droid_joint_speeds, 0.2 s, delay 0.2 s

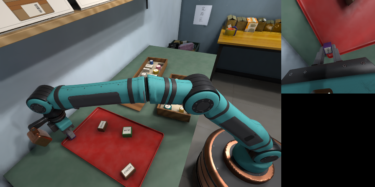R joints -13 40 52 0 88 -50, 1011 211 38, 0 0 -100, -89 45 0, 25. Base. Camera 574 490 584, 20 -72 -66, -98 -20 -7

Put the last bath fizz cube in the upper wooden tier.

[0.03, -0.15, -0.01, 0.00, 0.15, -0.05, 1.00, 0.000, 0.000, 0.00]
